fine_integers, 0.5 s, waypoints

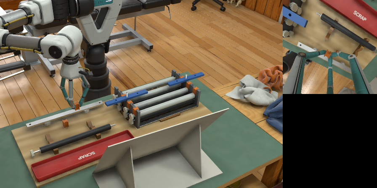R 449 -299 97, -1 0 -100, 0 -100 0, 10, tips 0 -21 201, 4 4 199, -5 4 199. Base. Camera 1524 -677 958, -69 44 -58, 51 86 4
44897,-29890,9719,31397,8,-89,960,0,-2130,20061,414,429,19884,-470,426,19902,0,0,0

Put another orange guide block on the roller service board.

44943,-30053,5203,31365,6,-27,0,0,-711,19638,-558,-563,19345,588,-575,19349,2,2,0
